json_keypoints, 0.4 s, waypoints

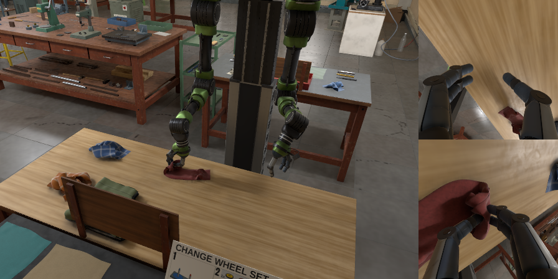R 404 -254 851, -6 -48 -87, -12 -87 49, 3, tips 0 -15 144, 12 5 147, -12 5 147. L 416 274 973, 0 0 -100, 87 -50 0, 52, tips 0 35 145, 12 -34 146, -12 -35 146. Base. Camera 1589 392 1832, -79 -30 -53, -37 93 3
{"right": {"points": [410.4, -195.7, 955.8, 404.9, -243.7, 845.4, 402.2, -263.5, 856.5], "thumb": [0.0, -15.0, 144.5], "index": [11.5, 5.2, 147.1], "middle": [-11.5, 4.8, 146.9]}, "left": {"points": [416.5, 274.7, 1093.1, 447.6, 256.6, 973.0, 384.9, 292.4, 973.1], "thumb": [0.0, 34.9, 145.4], "index": [11.5, -34.2, 146.4], "middle": [-11.5, -34.6, 146.2]}, "base": [0.0, 0.0, 0.000]}

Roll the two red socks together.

{"right": {"points": [408.1, -161.1, 936.5, 405.5, -235.4, 841.7, 404.8, -250.0, 855.3], "thumb": [0.0, 13.6, 128.9], "index": [11.5, -18.2, 133.6], "middle": [-11.5, -18.2, 134.0]}, "left": {"points": [416.7, 274.5, 1093.0, 447.8, 256.4, 972.9, 385.1, 292.1, 973.0], "thumb": [0.0, 34.8, 145.6], "index": [11.5, -34.1, 146.5], "middle": [-11.5, -35.1, 146.2]}, "base": [0.0, -0.1, 0.000]}
